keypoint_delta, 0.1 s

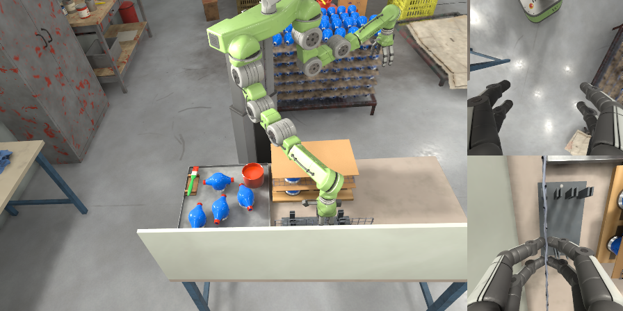R 223 1162 690, 0 100 -1, 5 1 100, 0, tips 18 -6 145, 18 9 146, -18 9 145, -18 -6 146. L 707 1052 1641, 0 100 -1, -21 1 98, 111, tips 18 64 147, 18 -64 146, -18 -64 147, -18 64 147. Base. Camera 1396, -9 73 68, 99 12 0

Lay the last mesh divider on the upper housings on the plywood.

R500463500501501500500501500t500530479i500456466m500457467r500544464 L500500501499501504500500495t500500500i500500500m500500500r500500500 B500500500
